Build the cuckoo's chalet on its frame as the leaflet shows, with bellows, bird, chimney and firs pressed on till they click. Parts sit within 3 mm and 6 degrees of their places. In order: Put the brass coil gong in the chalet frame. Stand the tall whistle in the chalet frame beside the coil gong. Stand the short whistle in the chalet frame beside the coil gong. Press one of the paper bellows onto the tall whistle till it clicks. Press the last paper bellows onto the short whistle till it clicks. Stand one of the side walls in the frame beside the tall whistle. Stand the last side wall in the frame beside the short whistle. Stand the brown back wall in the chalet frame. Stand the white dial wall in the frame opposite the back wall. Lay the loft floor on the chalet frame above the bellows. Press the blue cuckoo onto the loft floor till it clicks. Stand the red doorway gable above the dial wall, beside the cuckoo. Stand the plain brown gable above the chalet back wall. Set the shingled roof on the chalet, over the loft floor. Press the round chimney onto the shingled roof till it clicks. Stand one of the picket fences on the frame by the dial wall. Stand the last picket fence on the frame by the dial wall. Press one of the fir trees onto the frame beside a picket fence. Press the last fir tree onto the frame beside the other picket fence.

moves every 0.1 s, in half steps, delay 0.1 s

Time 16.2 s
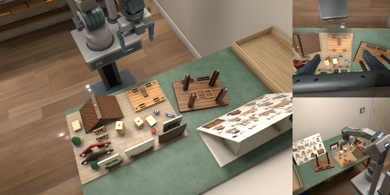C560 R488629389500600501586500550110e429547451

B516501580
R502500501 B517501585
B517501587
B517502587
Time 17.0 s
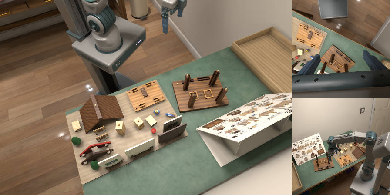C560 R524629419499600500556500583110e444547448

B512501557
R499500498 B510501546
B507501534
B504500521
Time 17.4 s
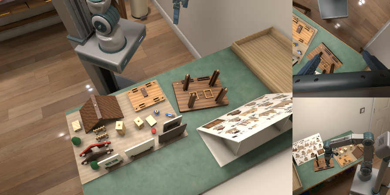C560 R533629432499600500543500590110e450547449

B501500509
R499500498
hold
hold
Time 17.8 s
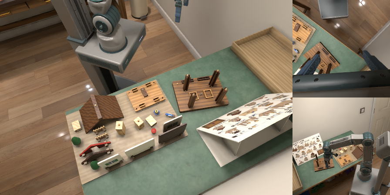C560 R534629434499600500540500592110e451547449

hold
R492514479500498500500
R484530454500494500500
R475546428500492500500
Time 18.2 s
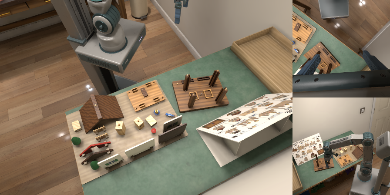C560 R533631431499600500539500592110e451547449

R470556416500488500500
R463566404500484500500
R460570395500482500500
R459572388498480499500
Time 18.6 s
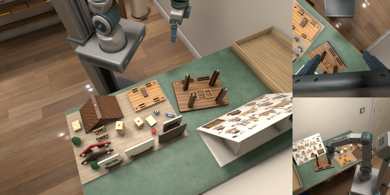C560 R527643414500600501531499595110e453548447

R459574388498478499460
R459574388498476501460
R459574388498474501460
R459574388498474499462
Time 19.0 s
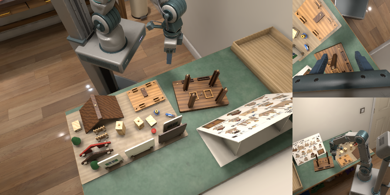C560 R518657392499600501516500599057e461549439

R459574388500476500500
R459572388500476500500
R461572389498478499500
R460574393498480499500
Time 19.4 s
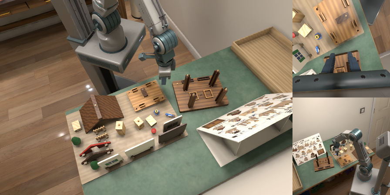C560 R510672370499600501498499600032e470554425

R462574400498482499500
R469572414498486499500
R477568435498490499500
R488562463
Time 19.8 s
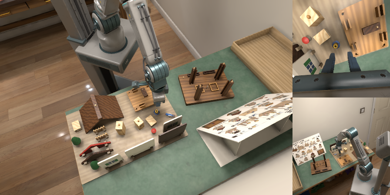C560 R503687352500600501487499599032e475563407

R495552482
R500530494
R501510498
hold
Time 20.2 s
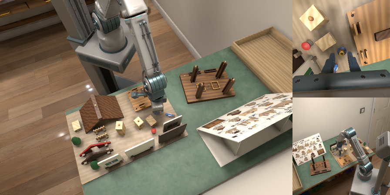C560 R502695348500600500486500599032e478569399

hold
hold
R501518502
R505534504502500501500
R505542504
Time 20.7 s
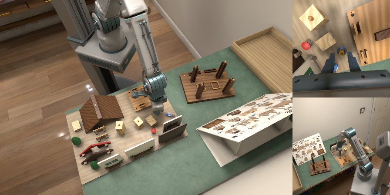C560 R502696348500600500486500599032e478570399

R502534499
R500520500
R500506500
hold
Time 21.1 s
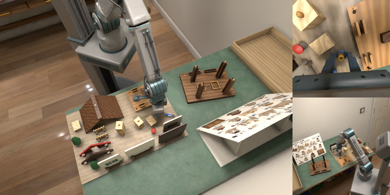C560 R502703348499600501486499599032e480574395

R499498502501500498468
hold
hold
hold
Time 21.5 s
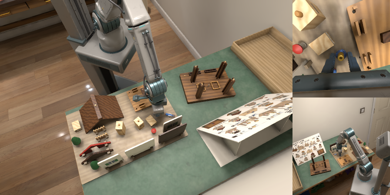C560 R503703348500600501486499599032e480573395

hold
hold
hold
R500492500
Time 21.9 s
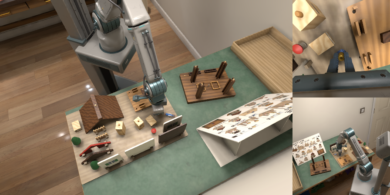C560 R503703348500600501486499599014e480573395

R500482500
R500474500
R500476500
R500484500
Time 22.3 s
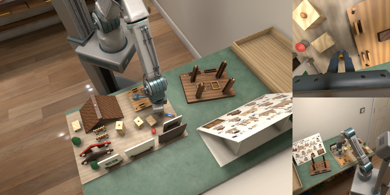C560 R503699348500600501486499599014e479572396

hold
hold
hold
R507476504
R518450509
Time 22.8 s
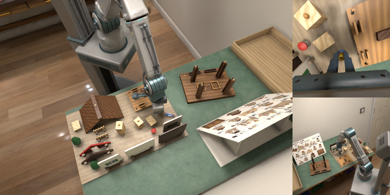C560 R503698348500600501486499599014e478571397

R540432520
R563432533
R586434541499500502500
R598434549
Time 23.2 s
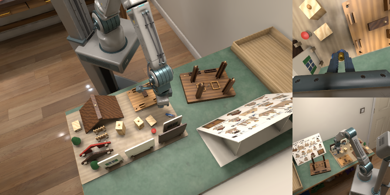C560 R510687352500600501486499599014e478566405

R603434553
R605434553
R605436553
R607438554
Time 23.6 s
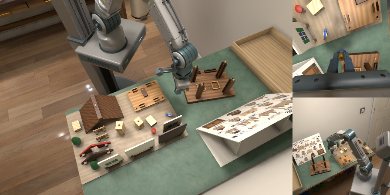C560 R530673362499600501486499599014e483563415

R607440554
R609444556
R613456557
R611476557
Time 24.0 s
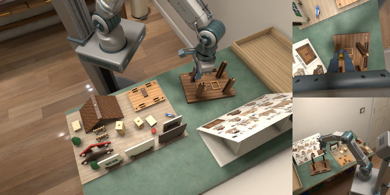C560 R551661372499600501486499599014e489564420

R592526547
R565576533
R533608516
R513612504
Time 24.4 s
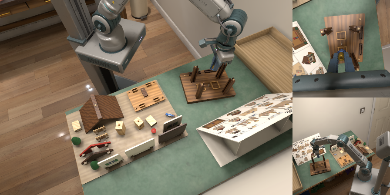C560 R570665382499600501486499599014e500571421

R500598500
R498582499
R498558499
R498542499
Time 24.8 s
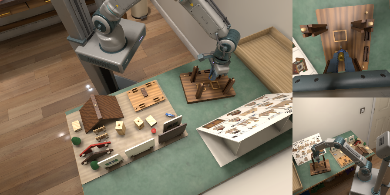C560 R572685383499600501486499599014e507578418

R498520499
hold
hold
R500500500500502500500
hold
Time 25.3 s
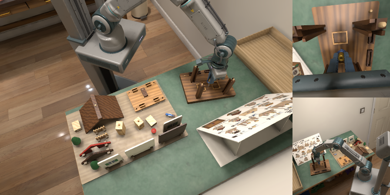C560 R571690383499600501486499599014e509581417

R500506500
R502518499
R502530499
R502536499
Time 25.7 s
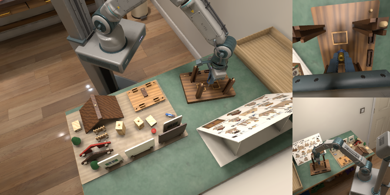C560 R571692383499600501487499599014e510581417

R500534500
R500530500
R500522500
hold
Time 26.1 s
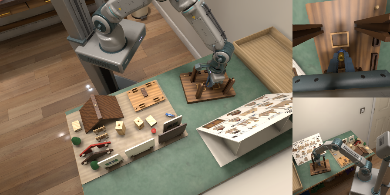C560 R572699382499600501487499599014e512585416

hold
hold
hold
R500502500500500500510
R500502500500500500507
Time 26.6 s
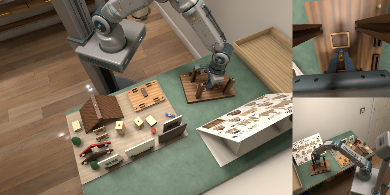C560 R572700382499600500487499599014e513585415

hold
hold
R500486500
R500460500
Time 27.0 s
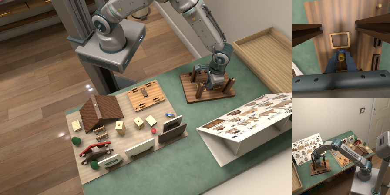C560 R572700382499600500487499599021e513586415

R500428500
R500402500
R487392494e460448524
R466388482500502500500
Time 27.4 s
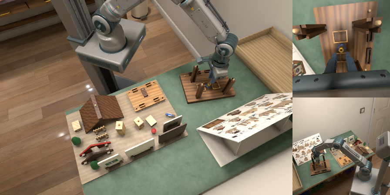C560 R572685382500600500487500599021e508580418

R433404466
R404430450500504500500
R386464440
R378484438500504500500
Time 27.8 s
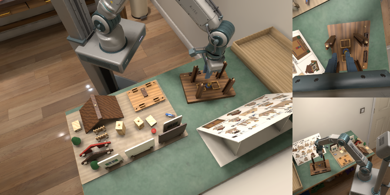C560 R557668375500600500489500599021e496568420

R376498437499506502533
R375506437499508502500
R377510436499506502500
R377512436502506501500
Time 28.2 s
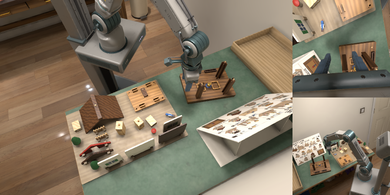C560 R533668363500600500493500600054e484562417

R376512437502506501500
R376512437500508500500
R376510437498508499500
R376510437499506502500
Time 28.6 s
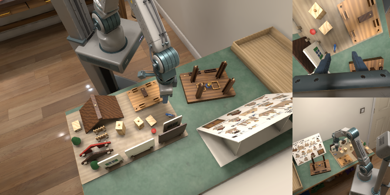C560 R508670350500600501497499600054e474560413

R377512436499506502500
R377512436500506500500
R376512437500506500500
R378512440500506500500
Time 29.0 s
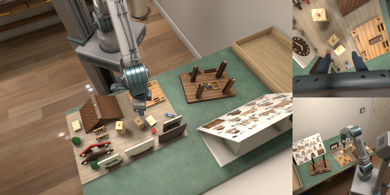C560 R484672338501600501502499600054e466561407

R393520444
R409530453499504502500
R437538467
R464544481
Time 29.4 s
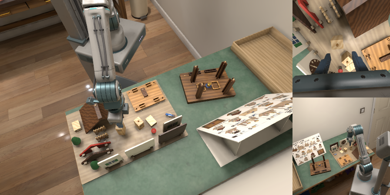C560 R463677328500600501505499600054e459564398

R486536492
hold
R500504500
hold
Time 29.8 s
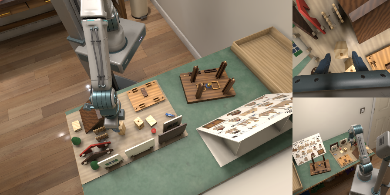C560 R460683326500600501505499600054e458567393

hold
R502510501501500498500
R502522501
R502534501
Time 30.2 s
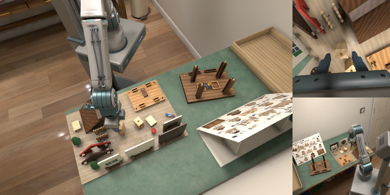C560 R460684326501600501505499600054e458568393

R502538501500498500500
R502532501
R499522502
R500512500
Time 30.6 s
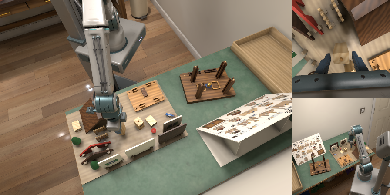C560 R460690326501600501504499600054e459570389

R500504500
hold
R500498500500500500460
R500500500500500500460
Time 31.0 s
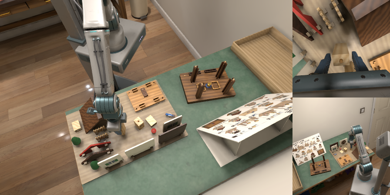C560 R460691326501600501504499600054e459571388

R500500500500500500460
R500500500500500500490
R500498500500500500490
R500490500500500500490
R500480500
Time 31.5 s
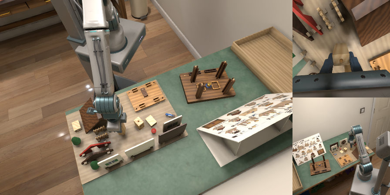C560 R460691326501600501504499600037e459571388

R500474500
R500476500
R500486500
hold
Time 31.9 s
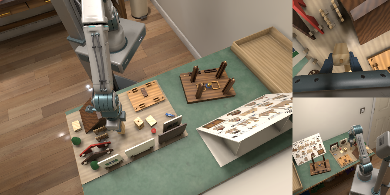C560 R460687326501600501504499600037e458569391

hold
R505472504
R514444508
R536422519
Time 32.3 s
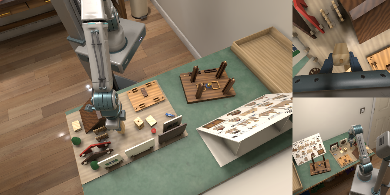C560 R461683326501600501504499600037e458568392

R562420530
R592428543500498500500
R610438552500496500500
R620452560500494500500
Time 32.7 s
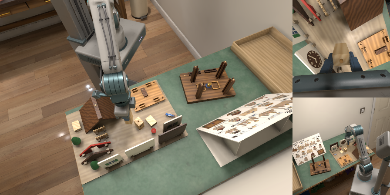C560 R475668333501600500503500600037e461561403

R626462561502494501500
R628472562502494501500
R628474562500494500500
R628476562501494498500
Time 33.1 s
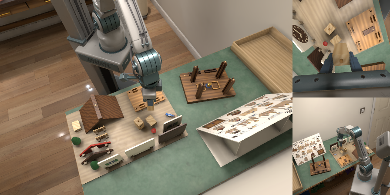C560 R500661345500600501499499600037e467558412

R628476562501492498500
R628478562500492500500
R628476562500492500500
R628476562500494500500
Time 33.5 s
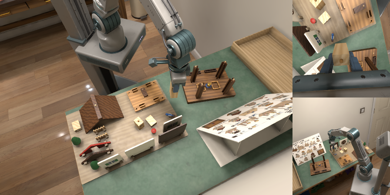C560 R525656357500600500494500600037e474558417

R628476562502494499500e556520514
R628480562502494499500
R628482562500494500500
R628490562500496500500
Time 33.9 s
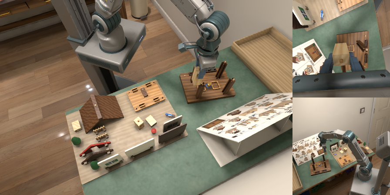C560 R551652369500600501490499599037e485562420

R628504562500496500500
R618534559501496498500
R600564550
R564596531501498498500
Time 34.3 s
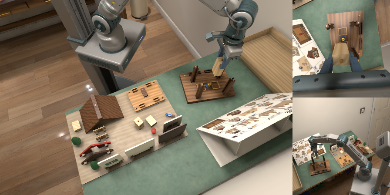C560 R575655381499600501487499599037e499570421

R530614513
R506610502
R498590499
R498566499
